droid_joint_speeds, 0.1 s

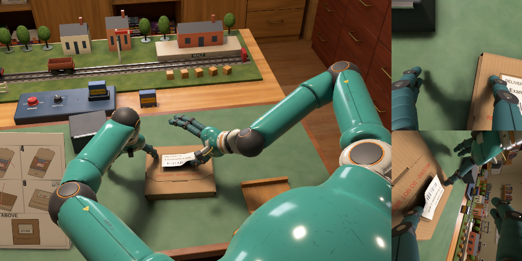R joints 97 71 -89 134 10 -67 98, 556 -131 118, 86 22 -46, 45 11 89, 126, tips 0 -73 145, 12 72 146, -12 72 147. L joints 103 32 -74 66 -106 67 -57, 664 -8 42, 33 -18 -93, -45 -89 1, 126, tips 0 72 147, 12 -74 147, -12 -74 147. Torso joints 413. Base. Camera -163 404 920, 60 -48 -65, -62 -78 0

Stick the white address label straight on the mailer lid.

[0.00, 0.00, 0.00, -0.01, 0.00, 0.01, 0.00, 0.00, 0.000, 0.000, 0.000, 0.000, 0.000, 0.000, 0.000, 0.000, 0.000, 0.08, -0.20, -0.02, -0.08, -0.03, 0.05, 0.14, 0.00, 0.000, 0.019, -0.009, 0.000, 0.000, 0.000, 0.000, 0.000, 0.000, 0.000, 0.000, 0.000, 0.00]
